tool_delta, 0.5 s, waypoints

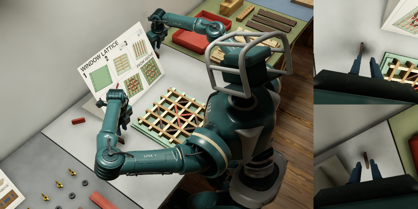R -22 1102 1421, -9 99 10, 77 0 64, 26. L -164 1094 854, 0 100 3, 60 -3 80, 26. Base. Camera 1161, -1 74 67, 100 1 0

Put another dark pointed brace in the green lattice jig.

R500500500 L507483508503498494500 B500500500
